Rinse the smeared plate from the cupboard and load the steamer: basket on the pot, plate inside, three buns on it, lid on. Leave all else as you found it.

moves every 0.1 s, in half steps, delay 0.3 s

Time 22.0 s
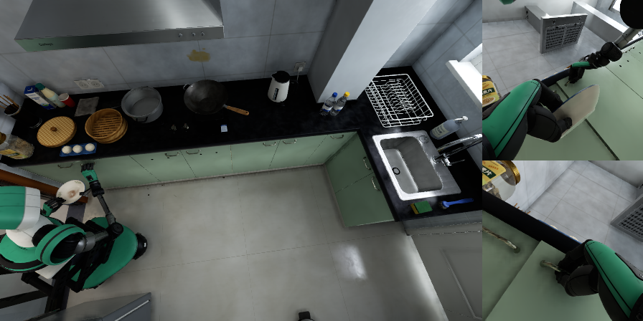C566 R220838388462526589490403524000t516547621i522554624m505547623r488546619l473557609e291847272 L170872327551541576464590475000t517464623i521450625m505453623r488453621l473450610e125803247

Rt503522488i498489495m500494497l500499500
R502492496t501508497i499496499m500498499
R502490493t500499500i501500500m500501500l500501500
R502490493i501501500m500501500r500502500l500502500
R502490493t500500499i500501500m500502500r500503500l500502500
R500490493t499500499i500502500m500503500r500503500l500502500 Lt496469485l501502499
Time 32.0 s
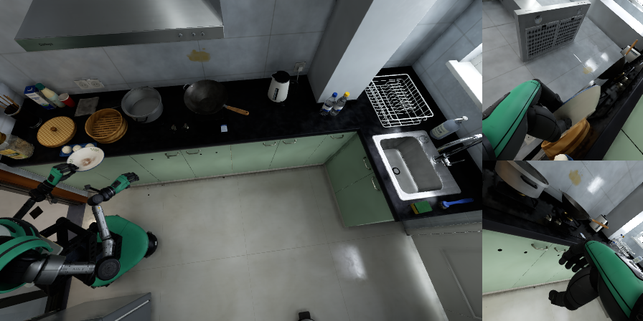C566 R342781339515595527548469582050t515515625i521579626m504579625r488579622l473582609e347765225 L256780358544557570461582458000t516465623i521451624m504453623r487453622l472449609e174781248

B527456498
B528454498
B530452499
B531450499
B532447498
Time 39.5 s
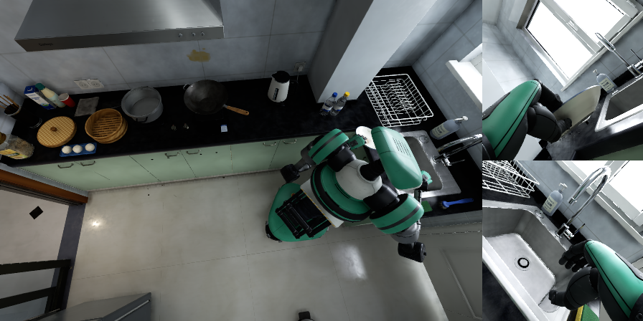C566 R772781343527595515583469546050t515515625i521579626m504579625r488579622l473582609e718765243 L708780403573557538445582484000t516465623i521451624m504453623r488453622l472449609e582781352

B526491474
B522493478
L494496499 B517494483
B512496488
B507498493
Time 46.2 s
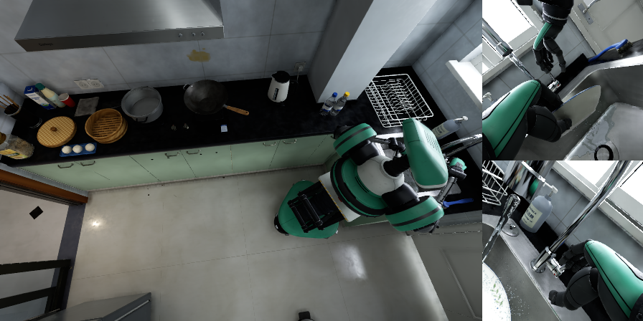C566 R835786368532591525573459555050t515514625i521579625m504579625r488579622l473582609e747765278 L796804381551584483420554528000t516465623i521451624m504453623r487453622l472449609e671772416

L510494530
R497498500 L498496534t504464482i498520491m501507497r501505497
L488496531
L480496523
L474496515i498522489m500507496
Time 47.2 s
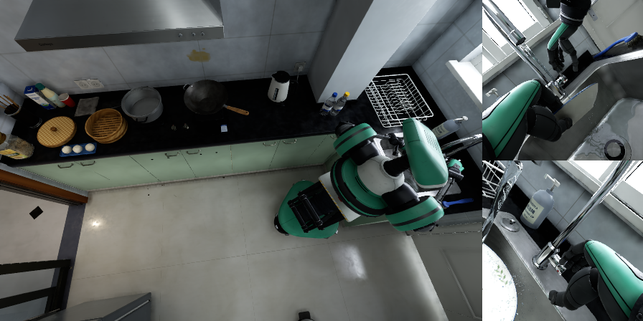C566 R837791368532591525573459555050t515514625i521579625m504579625r488579622l473582609e747765280 L797804390551584483420554528000t517465623i521451625m505453624r488454621l472450608e672767421

L511496472
L517496480
L521496492
L520496503
L517496510
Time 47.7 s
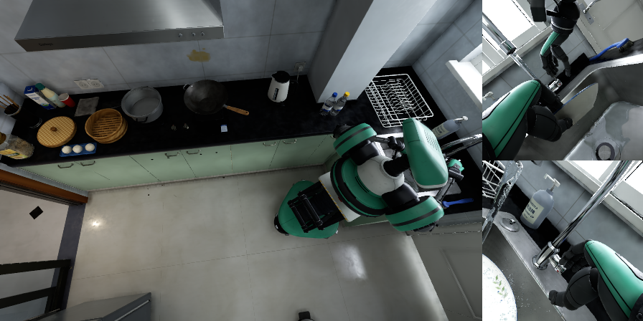C566 R837791368532591525573459555050t515514625i521579625m504579625r488579622l473582609e747765280 L795804383551584483420554528000t517465624i521451625m505454623r488454621l472450608e670771417

L509496516
L503496520
L494496519
L491496514
L488496507
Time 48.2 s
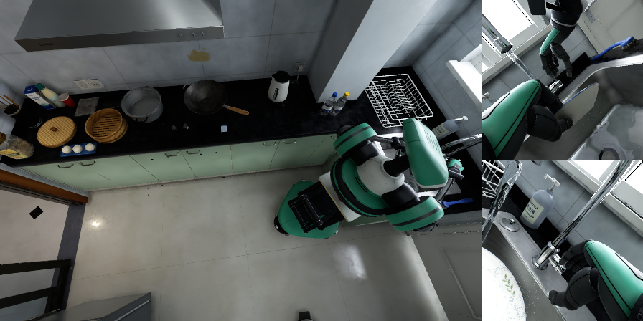C566 R837791368532591525573459555050t515514625i521579625m504579625r488579622l473582609e747765280 L800804384551584483420553528000t517465623i521451625m505454623r488454621l472450608e675769417

L488496501
L492496499
hold
L497496500
hold
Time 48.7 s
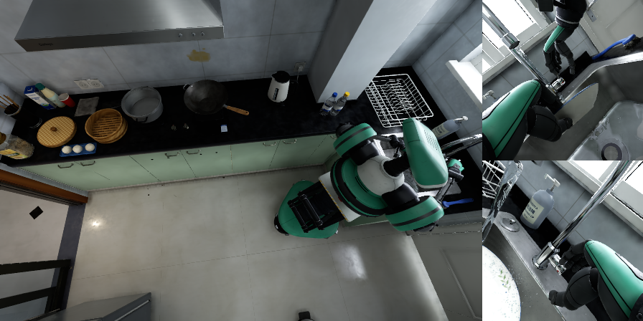C566 R837791368532591525573459555050t515514625i521579625m504579625r488579622l473582609e747765280 L798804387551584483420554528000t517465624i521451625m505454623r488454621l472450608e673768419

hold
hold
hold
hold
hold
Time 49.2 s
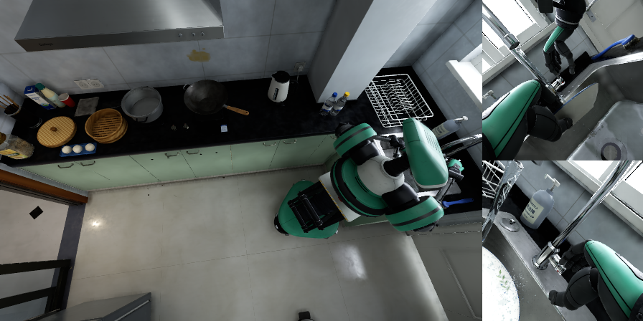C566 R837791368532591525573459555050t515514625i521579625m504579625r488579622l473582609e747765280 L798804387551584483420554528000t517465624i521451625m505454623r488454621l472450608e673768419

hold
hold
hold
Lt502463481i498520490r501502499l501500500
hold
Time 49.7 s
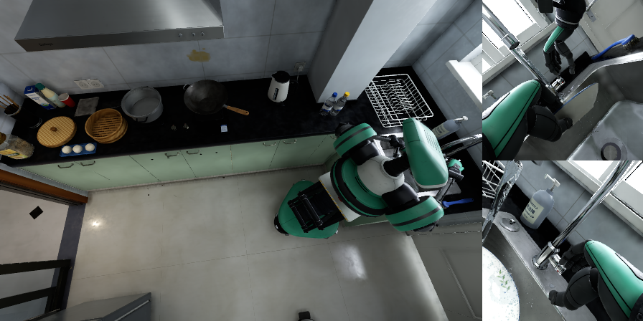C566 R837791368532591525573459555050t515514625i521579625m504579625r488579622l473582609e747765280 L798804387551584483420554528000t517465624i521451625m505454623r488454621l472450608e673768419

hold
hold
R517488502 L499496498
R535478504 L500496497
R541474505 L503496498
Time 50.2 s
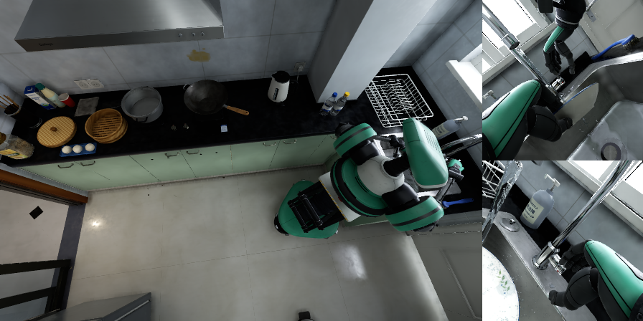C566 R837791368532591525573459555050t515514625i521579625m504579625r488579622l473582609e747765280 L798804387551584483420554528000t517465623i521451625m505453624r488454621l473450609e673768419

R540476503m500503500 L503498498
R537482503m500504500 L502498496
R531486502m499505500 L502496496
R524490499m498511501 L504496495
R516490498m498515502r500501500
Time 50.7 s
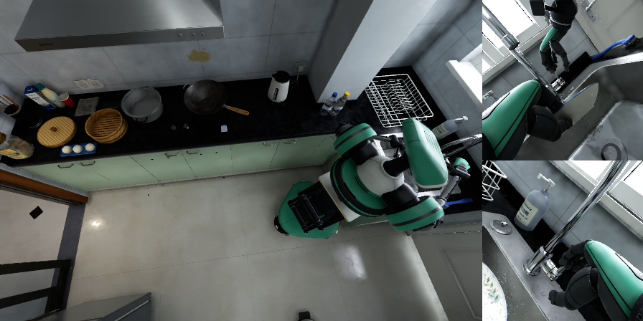C566 R844787369532591525573459555048t515514625i521579625m505576625r488579622l473582609e751760284 L798804387551584483420554528000t517465623i521451625m505453624r488454621l473450609e673768419

R491478492m498517502 L506500498
R462462483500500503500m497519501r500502500
R441452467500494503500m497516500
R429448451500490503500m499502500 L494492502
R429448441500486503500m500494500 L476476518500498493500
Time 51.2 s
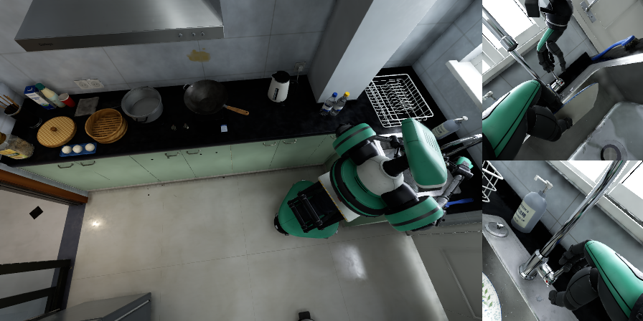C566 R845784370533591525572458555047t515514625i521579625m506574625r487579622l473582609e752758284 L799804386551584483420554528000t517465623i521451625m505453624r488454621l473450609e674768418

R431452437498484504500m501492500 L456460538499496488500
R429460435497482502500m501494500 L442450553499496486500
R427468435497480502500 L437446557499496486500
R424478434498480504500 L436444558499496486500l499500500
R423486433496480505500 L436442555498496484500
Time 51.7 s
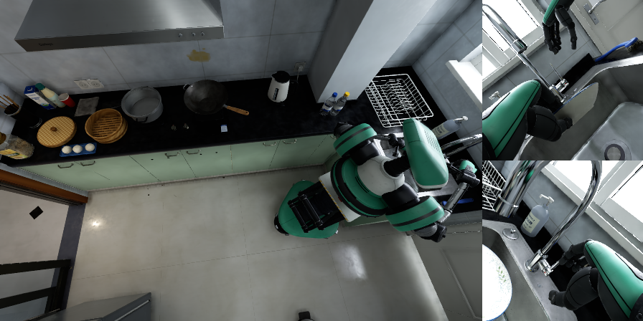C566 R829772357530592527567460562051t515514625i521579625m503582625r487580622l473582609e748762265 L795800390554582483422556526000t517465623i521451625m505453624r488454621l473450609e668768422

R420492432496480505500e466466403 L439438555498494484500
R420492432497480502500 L442432553498494487500
R420492432497480502500 L449424548499494488500
R422494436496482505500 L455416541499494488500l501501500
R432494446496484505500 L467410532500494490500
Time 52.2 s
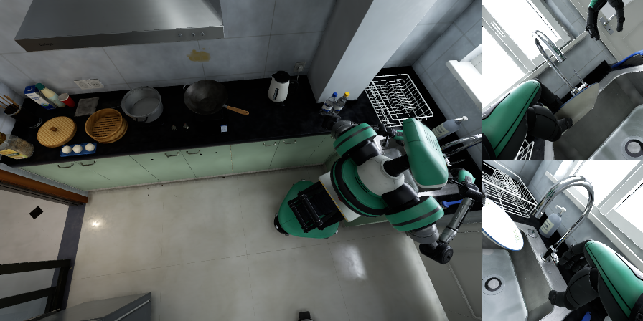C566 R809767340523593530556462574050t515514625i521579625m504579625r487580622l473582609e741758240 L779785405565575486428566522000t517465623i521451625m505453624r488454621l472450609e648761433

R446496458498486504500 L476404525500492493500
R469498478 L481400522500492493500
R488500494498496501500 L483400518499492496500
L486400518499492496500
L488402517501492494500e505490506
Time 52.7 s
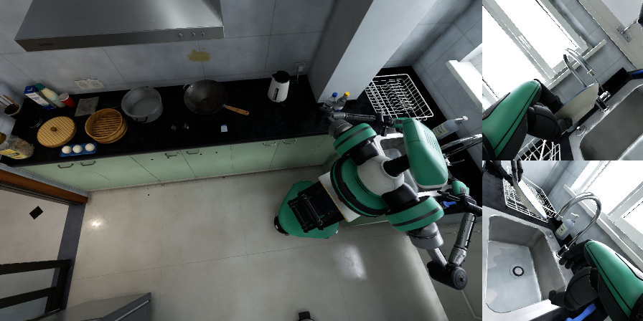C566 R791765324517594531546465582050t515514625i521579625m504579625r487580622l473582609e729742218 L769762416571569490433572518000t517465623i521451625m505453624r488454621l473450609e636754438

L487414512501494494500e508490507
L490432510499496496500
L495462506
R499498498 L498484501
hold
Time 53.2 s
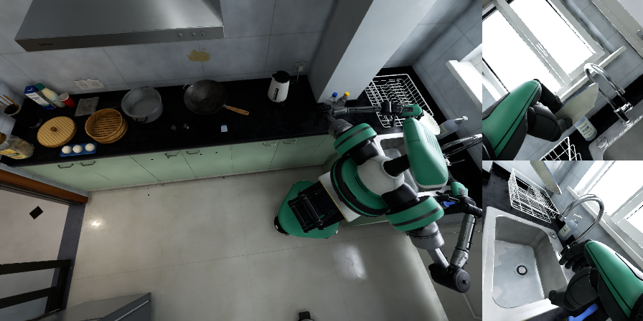C566 R790765324516594530544466583050t515514625i521579625m504579625r487580622l473582609e729740217 L765737421574567495434574513000t517465623i521451625m505453624r488454621l473450609e635751440

hold
hold
Lr500502499l499501500
hold
hold
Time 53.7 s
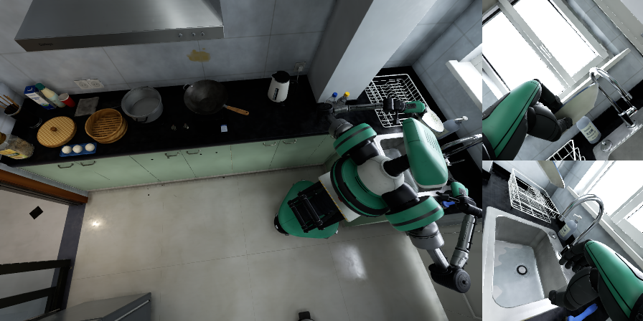C566 R790765324516594530544466583050t515514625i521579625m504579625r487580622l473582609e729740217 L765733421574567495434574512000t517465623i521451625m505453624r488454621l473450609e636749441

R499500498
hold
hold
hold
B499500500
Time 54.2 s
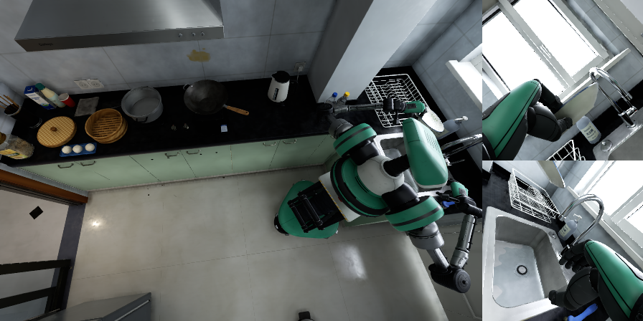C566 R789765324516594530544466583050t515514625i521579625m504579625r487580622l473582609e729740217 L765733421574567495434574512000t517465623i521451625m505453624r488454621l472450609e636749441

Li498520490l501502500 B496501500
B492503500
B488504500
B484505500
L494496499 B480506500
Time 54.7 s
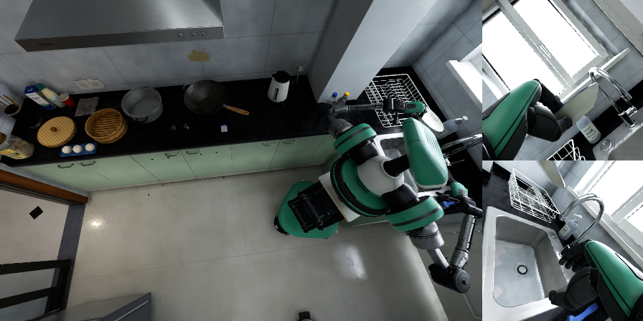C566 R789766323516594530544466583050t515514625i521579625m504579625r487580622l473582609e728740217 L765733421574567495434574512000t517465623i521451625m505453624r488454621l472451609e635750440

B477508500
B473509500
B469510500
B465512500
B461513500
